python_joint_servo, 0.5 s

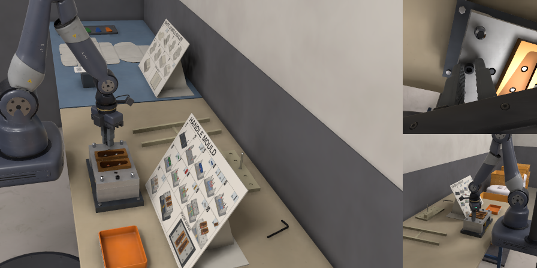R joints -4 26 126 0 29 -28, 326 16 109, 0 0 -100, 53 -85 0, 17. Torso joints 595. Base. Camera 159 -1294 899, 32 81 -49, 94 -32 7
arm.servo_j([-0.062, 0.447, 2.192, -0.006, 0.499, -0.495])
arm.gripper.move(0.017)
torso.move(0.595)
base.move(0.000, 0.000, 0.000)

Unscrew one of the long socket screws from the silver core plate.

arm.servo_j([-0.057, 0.446, 2.191, 0.006, 0.504, 0.602])
